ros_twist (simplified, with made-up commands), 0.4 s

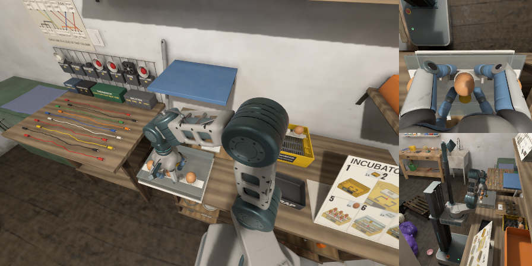R 279 403 950, 0 0 -100, 70 71 0, 60, tips 0 -39 157, 39 0 157, 0 40 158, -39 0 157. Base. Head 18 48. Camera 15 188 1548, 64 21 -74, 31 -95 0

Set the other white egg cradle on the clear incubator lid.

twist: {linear: {x: 0.006, y: -0.008, z: 0.154}, angular: {x: 0.00, y: 0.00, z: 0.00}}
gripper: {position: 0.058}
thumb: {thumb_x: 0.000, thumb_y: 0.002, thumb_z: 0.000}
index: {index_x: -0.004, index_y: 0.000, index_z: 0.000}
middle: {middle_x: 0.000, middle_y: -0.005, middle_z: 0.000}
ring: {ring_x: 0.003, ring_y: 0.000, ring_z: 0.000}
cmd_vel: {linear: {x: 0.000, y: 0.000}, angular: {z: 0.000}}
head: {pan: 0.00, tilt: 0.00}
